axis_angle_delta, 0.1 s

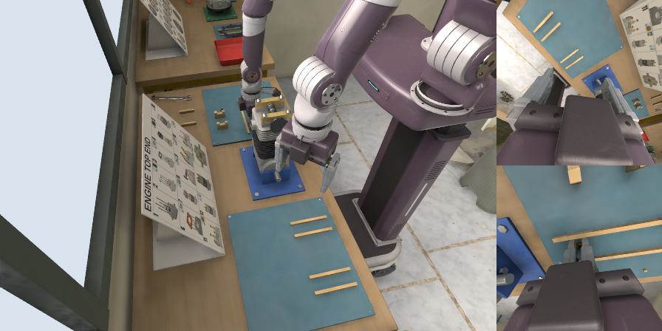R 404 -220 14, 0 0 -100, 0 -100 0, 12. L 398 268 282, 0 0 -100, 70 -72 0, 94. Base. Camera 587 657 787, -12 -65 -75, -98 21 -2

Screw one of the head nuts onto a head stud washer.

right position: 0.0 0.1 0.3; rotation: -0.01 0.12 0.99 0.5; gripper: 0.8
left position: 0.0 0.0 0.0
base: 0.0 0.0 0.0
